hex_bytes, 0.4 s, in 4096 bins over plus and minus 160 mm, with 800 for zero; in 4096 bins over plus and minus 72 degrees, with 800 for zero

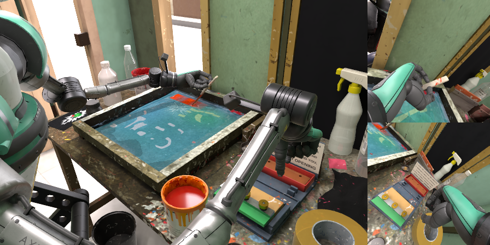R 187 400 481, -1 100 1, 56 0 83, 18, tips 15 23 124, 15 70 126, 6 43 74, -10 40 66, -22 39 59. L 72 454 1035, 76 30 -58, -63 9 -77, 4, tips 17 -33 107, 18 -60 108, 7 -45 62, -10 -43 56, -22 -42 51. Base. Camera 597, -3 51 86, 100 7 0

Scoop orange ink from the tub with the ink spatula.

800800800800800800CF18008008008008008008008008008008008008008008007407C059380080A7F9FFF800800800800800800800800800800800800800800800800800800
